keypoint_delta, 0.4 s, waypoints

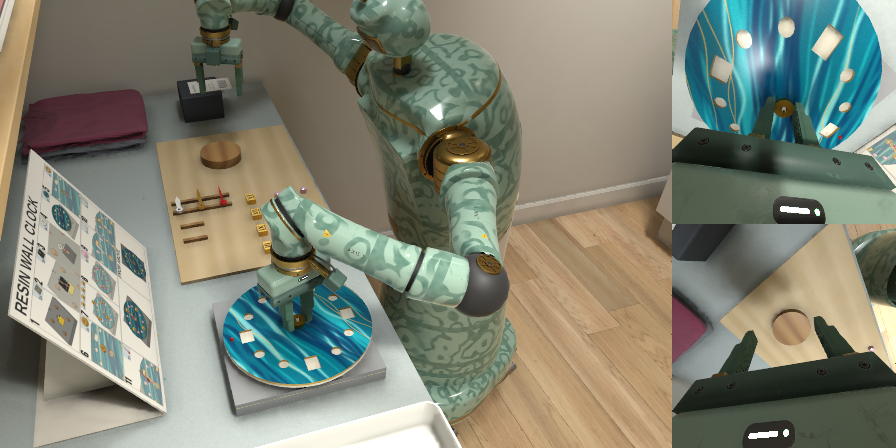R -276 657 1415, -1 100 0, 100 1 -10, 80. L -60 753 738, 2 100 0, -80 1 -60, 25. Base. Camera 820, 0 60 80, 100 -1 0

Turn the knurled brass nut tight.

R500501501 L499501500508499479491499522 B500500500
